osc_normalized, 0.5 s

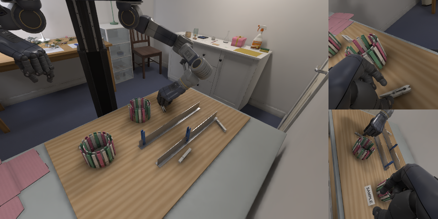R 404 -168 250, 0 0 -100, 36 93 0, 14, tips 15 26 124, 15 68 125, 7 44 74, -10 41 66, -21 39 59. L 414 254 52, -27 -2 -96, 8 100 -5, 11, tips 16 -28 124, 15 -65 125, 7 -43 74, -10 -40 66, -22 -39 59. Base. Camera 942 -14 473, -70 36 -61, 42 90 4

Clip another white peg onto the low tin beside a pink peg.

[0.000, 0.000, 0.000, 0.000, 0.000, 0.000, 0.69, 0.000, 0.000, 0.000, 0.000, 0.000, 0.000, 0.000, 0.000, 0.000, 0.000, 0.000, 0.000, 0.000, 0.000, 0.000, 0.029, -0.007, 0.034, 0.021, 0.300, 0.001, 0.78, 0.000, 0.000, 0.000, 0.000, 0.000, 0.000, 0.000, 0.000, 0.000, 0.000, 0.000, 0.000, 0.000, 0.000, 0.000, 0.000, 0.000, 0.000]
